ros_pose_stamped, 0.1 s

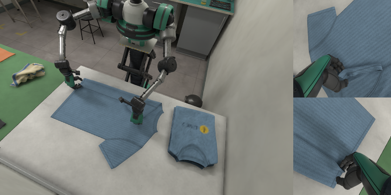R 465 -260 39, -65 0 -76, 76 -1 -65, 31, tips 15 24 124, 21 69 125, 4 70 126, -13 70 121, -27 71 109. L 536 253 44, -65 -2 -76, -76 1 65, 31, tips 15 -24 124, 21 -70 125, 4 -70 125, -13 -69 122, -28 -71 109. Base. Camera 943 418 856, -56 -16 -81, -37 92 7
right_pose: {position: {x: 0.4645, y: -0.2596, z: 0.0386}, orientation: {x: -0.665, y: -0.661, z: 0.248, w: 0.244}}
right_gripper: {position: 0.0308}
right_thumb: {thumb_x: 0.0150, thumb_y: 0.0237, thumb_z: 0.1244}
right_index: {index_x: 0.0209, index_y: 0.0692, index_z: 0.1253}
right_middle: {middle_x: 0.0040, middle_y: 0.0698, middle_z: 0.1255}
right_ring: {ring_x: -0.0129, ring_y: 0.0698, ring_z: 0.1215}
right_little: {little_x: -0.0274, little_y: 0.0710, little_z: 0.1089}
left_pose: {position: {x: 0.5365, y: 0.2527, z: 0.0439}, orientation: {x: 0.663, y: -0.664, z: -0.238, w: 0.249}}
left_gripper: {position: 0.0313}
left_thumb: {thumb_x: 0.0150, thumb_y: -0.0236, thumb_z: 0.1240}
left_index: {index_x: 0.0205, index_y: -0.0701, index_z: 0.1253}
left_middle: {middle_x: 0.0039, middle_y: -0.0698, middle_z: 0.1251}
left_ring: {ring_x: -0.0126, ring_y: -0.0692, ring_z: 0.1217}
left_little: {little_x: -0.0275, little_y: -0.0711, little_z: 0.1089}
base: {forward: 0.0000, left: 0.0000, turn_left: 0.000}

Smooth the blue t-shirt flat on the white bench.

right_pose: {position: {x: 0.4675, y: -0.2589, z: 0.0402}, orientation: {x: -0.665, y: -0.661, z: 0.248, w: 0.243}}
right_gripper: {position: 0.0304}
right_thumb: {thumb_x: 0.0148, thumb_y: 0.0242, thumb_z: 0.1245}
right_index: {index_x: 0.0209, index_y: 0.0691, index_z: 0.1253}
right_middle: {middle_x: 0.0044, middle_y: 0.0706, middle_z: 0.1252}
right_ring: {ring_x: -0.0130, ring_y: 0.0700, ring_z: 0.1214}
right_little: {little_x: -0.0274, little_y: 0.0716, little_z: 0.1088}
left_pose: {position: {x: 0.5389, y: 0.2526, z: 0.0445}, orientation: {x: 0.664, y: -0.664, z: -0.238, w: 0.249}}
left_gripper: {position: 0.0309}
left_thumb: {thumb_x: 0.0149, thumb_y: -0.0240, thumb_z: 0.1240}
left_index: {index_x: 0.0205, index_y: -0.0701, index_z: 0.1252}
left_middle: {middle_x: 0.0040, middle_y: -0.0703, middle_z: 0.1252}
left_ring: {ring_x: -0.0126, ring_y: -0.0695, ring_z: 0.1216}
left_little: {little_x: -0.0273, little_y: -0.0718, little_z: 0.1087}
base: {forward: 0.0002, left: 0.0000, turn_left: 0.000}
